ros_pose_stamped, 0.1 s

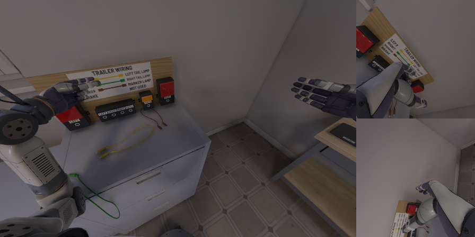R 486 -321 396, 48 87 13, 84 -41 -35, 96, tips 15 -12 123, 21 106 124, 4 106 125, -13 107 122, -28 104 102. L 477 339 368, 75 -66 2, -65 -74 19, 52, tips 15 -1 126, 15 -93 125, 6 -44 75, -10 -40 66, -21 -39 60. Base. Head 6 43. Camera 132 9 549, 73 8 -68, 11 -99 0
right_pose: {position: {x: 0.4861, y: -0.3206, z: 0.3961}, orientation: {x: -0.621, y: -0.228, z: -0.565, w: 0.494}}
right_gripper: {position: 0.0960}
right_thumb: {thumb_x: 0.0149, thumb_y: -0.0120, thumb_z: 0.1231}
right_index: {index_x: 0.0211, index_y: 0.1056, index_z: 0.1242}
right_middle: {middle_x: 0.0039, middle_y: 0.1063, middle_z: 0.1253}
right_ring: {ring_x: -0.0126, ring_y: 0.1067, ring_z: 0.1216}
right_little: {little_x: -0.0281, little_y: 0.1044, little_z: 0.1022}
left_pose: {position: {x: 0.4773, y: 0.3394, z: 0.3678}, orientation: {x: 0.675, y: -0.184, z: 0.642, w: 0.313}}
left_gripper: {position: 0.0524}
left_thumb: {thumb_x: 0.0153, thumb_y: -0.0008, thumb_z: 0.1257}
left_index: {index_x: 0.0153, index_y: -0.0926, index_z: 0.1247}
left_middle: {middle_x: 0.0061, middle_y: -0.0438, middle_z: 0.0746}
left_ring: {ring_x: -0.0098, ring_y: -0.0403, ring_z: 0.0658}
left_little: {little_x: -0.0212, little_y: -0.0387, little_z: 0.0600}
base: {forward: 0.0000, left: 0.0000, turn_left: 0.000}
head: {pan: 0.113, tilt: 0.750}

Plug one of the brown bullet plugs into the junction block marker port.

right_pose: {position: {x: 0.4860, y: -0.3196, z: 0.3961}, orientation: {x: -0.621, y: -0.228, z: -0.565, w: 0.493}}
left_pose: {position: {x: 0.4918, y: 0.3275, z: 0.3410}, orientation: {x: 0.693, y: -0.252, z: 0.587, w: 0.335}}
left_gripper: {position: 0.0433}
left_thumb: {thumb_x: 0.0151, thumb_y: -0.0033, thumb_z: 0.1246}
left_index: {index_x: 0.0163, index_y: -0.0786, index_z: 0.1077}
left_middle: {middle_x: 0.0062, middle_y: -0.0438, middle_z: 0.0745}
left_ring: {ring_x: -0.0096, ring_y: -0.0405, ring_z: 0.0657}
left_little: {little_x: -0.0209, little_y: -0.0387, little_z: 0.0598}
